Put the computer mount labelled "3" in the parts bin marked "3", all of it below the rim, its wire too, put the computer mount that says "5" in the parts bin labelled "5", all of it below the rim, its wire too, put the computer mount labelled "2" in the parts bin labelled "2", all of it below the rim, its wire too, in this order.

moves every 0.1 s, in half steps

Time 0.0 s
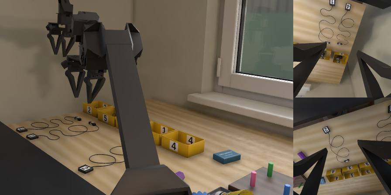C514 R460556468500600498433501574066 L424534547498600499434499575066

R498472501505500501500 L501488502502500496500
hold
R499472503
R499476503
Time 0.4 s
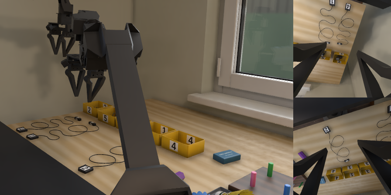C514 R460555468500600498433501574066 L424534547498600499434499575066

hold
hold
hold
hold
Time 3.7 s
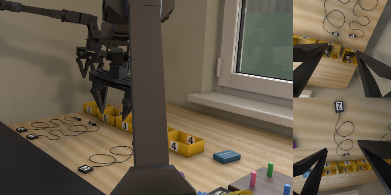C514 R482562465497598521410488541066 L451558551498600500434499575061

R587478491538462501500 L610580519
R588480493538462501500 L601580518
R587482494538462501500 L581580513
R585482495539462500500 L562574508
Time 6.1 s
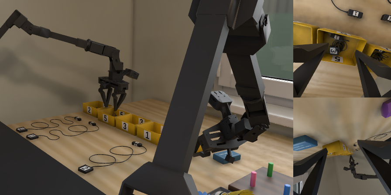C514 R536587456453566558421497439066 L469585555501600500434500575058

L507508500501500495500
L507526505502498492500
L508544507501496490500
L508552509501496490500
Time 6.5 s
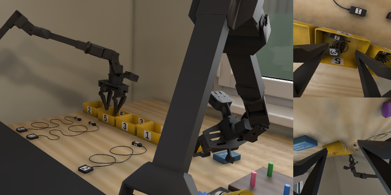C514 R536587456453566558421497439066 L470589555503600501434501575058

L507548508
L504540507
L505522504
hold
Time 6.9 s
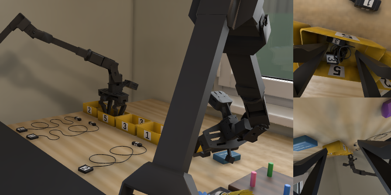C514 R536587456453566558421497439066 L470598555505600501433503574058

hold
hold
L505488504501498497460
L505484504501498497460
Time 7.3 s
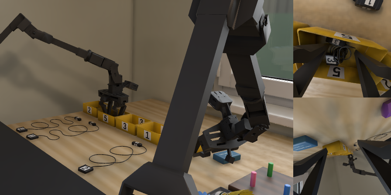C514 R536587456453566558421497439066 L470598555505600501433502574040

L504482502501498497460
hold
hold
L508480502
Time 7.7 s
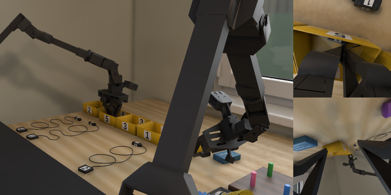C514 R536587456453566558421497439066 L470598555504600501433502574003

L508464502
L510442501
L512408497
L520374495502500492500
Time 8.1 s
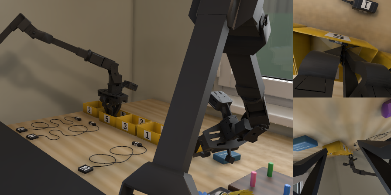C514 R536587456453566558421497439066 L469597555503600500433502574003

L524348493505510493500
L525326490507524492500
R504480507505500497500 L511476503501500495500
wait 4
L510464506
L510452506
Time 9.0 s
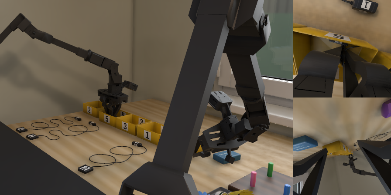C514 R536587456453566558421497439066 L469597555503600500433502574003

L513438506
L511476503
L512480505
hold
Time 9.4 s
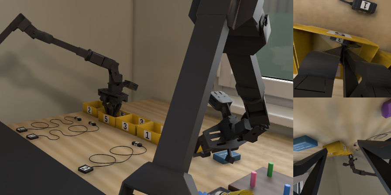C514 R536587456453566558421497439066 L469597555502600500433501574003

hold
hold
L506478503501498495535
hold
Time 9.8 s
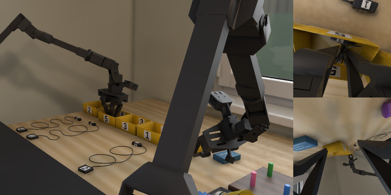C514 R536587456453566558421497439066 L469597555503600500433502574031

hold
hold
hold
hold
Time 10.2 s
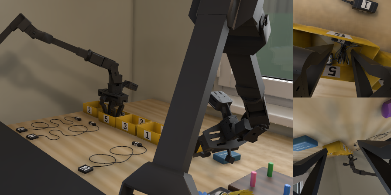C514 R536587456453566558421497439066 L469597555503600500433502574038

hold
hold
L508476502501500495496
hold
L508476502501500495496
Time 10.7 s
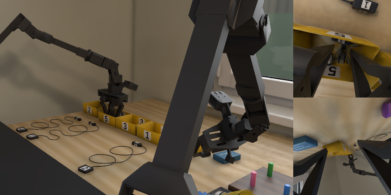C514 R536587456453566558421497439066 L469597555503600500433502574034

hold
L508476502501500495496
hold
L509476504501500495496
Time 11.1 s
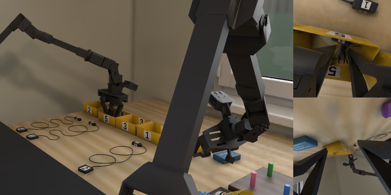C514 R536587456453566558421497439066 L469597555503600500433502574026

hold
L509476504501500495496
hold
L509476504501500495496
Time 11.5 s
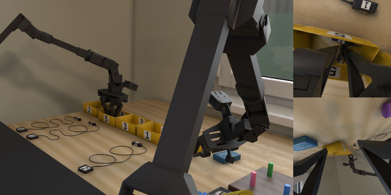C514 R536587456453566558421497439066 L469597555502600500433502574018

hold
L509476504501500495496
hold
L509476504501500495497
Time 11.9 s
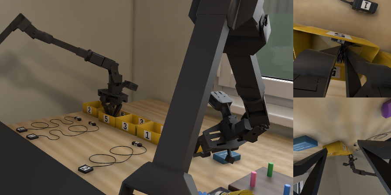C514 R536587456453566558421497439066 L469597555502600500433502574010

hold
L509476504501500495497
hold
hold
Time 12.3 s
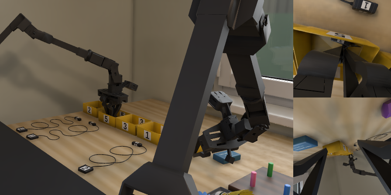C514 R536587456453566558421497439066 L469597555502600500433502574004

hold
L509460504
L509442504501500495506
L512418505
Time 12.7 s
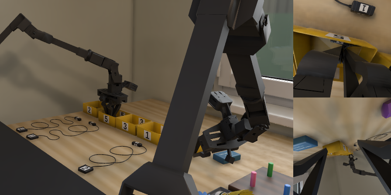C514 R536587456453566558421497439066 L469597555501600499433501574004

L517396509
L520386511
L520392511
L517414509
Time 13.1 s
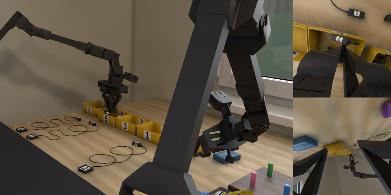C514 R536587456453566558421497439066 L469588555500600499433501574004

L515432510
hold
hold
hold
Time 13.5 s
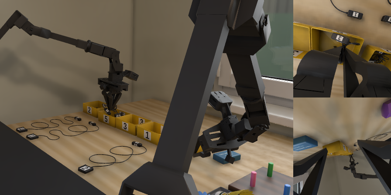C514 R536587456453566558421497439066 L469586555500600499433501574004

L516450507505500488500
L518442503505506488500
L521432500507512489500
L521416497509524488500
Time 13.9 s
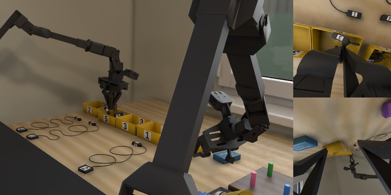C514 R536587456453566558421497439066 L469585555500600499434500575004

L523400491511534487500
L524386489511542487500
L524380486512546489500
L528384481512548489500
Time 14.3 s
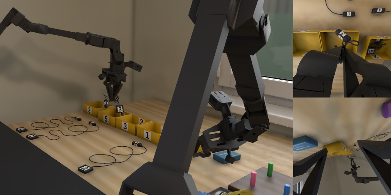C514 R536587456453566558421497439066 L470575553501600503453498589004

L533392477514548488500
L538402469514548488500
L540412465512548489500
L542422457512548489500
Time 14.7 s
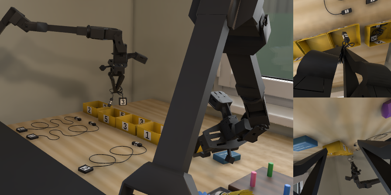C514 R536587456453566558421497439066 L475567549503600507478494597004

L545434451511548491500
L548452442512548493500
L549466437511548496500
L549474437511548496500
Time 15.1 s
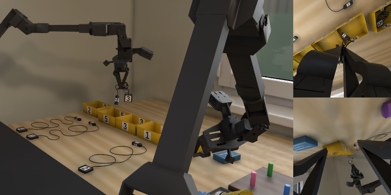C514 R536587456453566558421497439066 L481562541507599511503489599004

L548476440511548496500
L548474447510546494500
L545474451509544495500
L539472459507536496500
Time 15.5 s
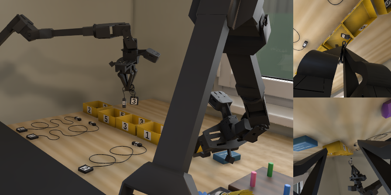C514 R536587456453566558421497439066 L487562532509599513528485595004

L532474468507528496500
hold
L515476489
hold
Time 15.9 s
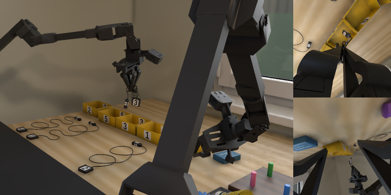C514 R536587456453566558421497439066 L489562529510598514536483592004

hold
hold
hold
hold
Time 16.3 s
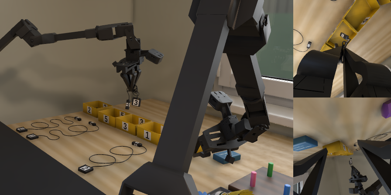C514 R536587456453566558421497439066 L490561529510598515536483592004

hold
hold
hold
hold
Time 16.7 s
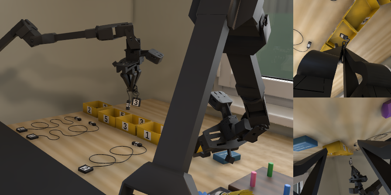C514 R536587456453566558421497439066 L490561529510598515536483592004

hold
hold
hold
hold
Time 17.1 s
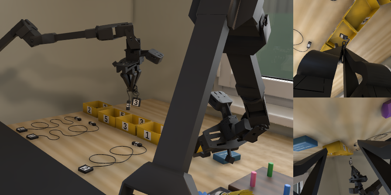C514 R536587456453566558421497439066 L490561529510598515536483592004

hold
L507494496
L506514494
L504536491500504496500
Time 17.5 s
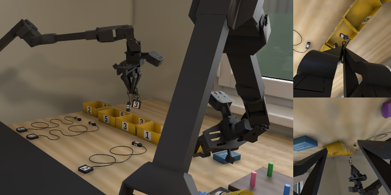C514 R536587456453566558421497439066 L490565529510598515537483591004

L500544488
L500544488
L500538493500502493500
L504526507
